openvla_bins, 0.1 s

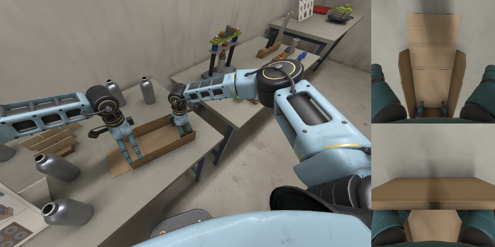R -26 30 684, 0 61 79, 49 69 -53, 79, tips 18 -48 131, 19 47 131, -19 47 131, -19 -45 131. L -227 73 552, 0 61 79, -50 -68 53, 112, tips 19 94 113, 19 -94 113, -19 -95 113, -19 94 113. Base. Camera 573, 0 -62 -79

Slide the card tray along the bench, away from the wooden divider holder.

124 128 124 128 128 128 193 128 128 128 128 128 128 128 128 128 128 128 128 128 128 128 128 128 128 255 128 128 128 128 128 128 128 128 128 128 128 128 128 128 128
